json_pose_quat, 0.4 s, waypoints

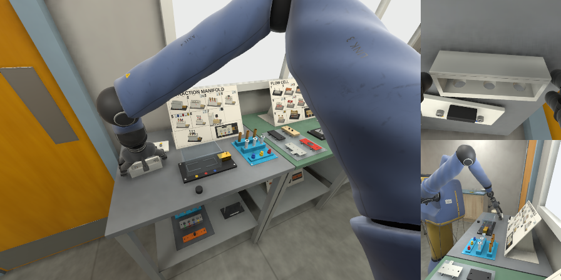R 607 275 937, 43 23 -87, -47 88 0, 145, tips 0 -85 176, 15 82 178, -15 83 178. Base. Head -1 34. Camera 144 -4 1378, 82 -2 -57, -2 -100 0
{"arm": {"position": [0.607, 0.275, 0.937], "rotation": [0.243, -0.236, 0.939, 0.063], "gripper": 0.145, "thumb": [0.000, -0.085, 0.176], "index": [0.015, 0.082, 0.178], "middle": [-0.015, 0.083, 0.178]}, "base": [0.000, 0.000, 0.000], "head": [-0.023, 0.599]}

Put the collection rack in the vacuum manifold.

{"arm": {"position": [0.612, 0.278, 0.936], "rotation": [0.003, -0.246, 0.969, 0.003]}, "head": [-0.022, 0.599]}
